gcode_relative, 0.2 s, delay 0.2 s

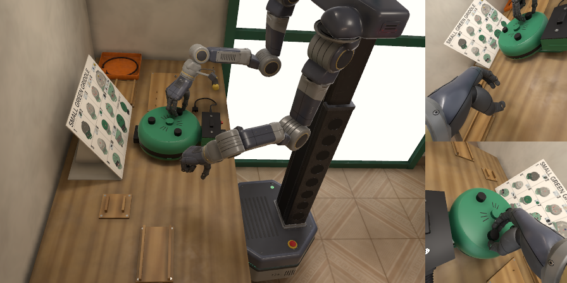R 471 -87 121, -1 -1 -100, 80 60 -1, 31, tips 15 24 125, 24 70 125, 6 69 125, -10 41 65, -21 39 59. L 456 279 163, 0 0 -100, -72 70 0, 41, tips 15 -19 125, 24 -74 125, 6 -75 125, -10 -40 66, -21 -39 59. Base. Camera 613 1087 1092, -17 -70 -69, -98 17 8

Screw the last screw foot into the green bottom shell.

T1 G91 G1 X0.3 Y1.3 Z0.1 A0.2 B-0.2 C23.7 S30.6
T2 G91 G1 X0.0 Y0.0 Z0.0 A0.0 B0.0 C0.0 S41.1
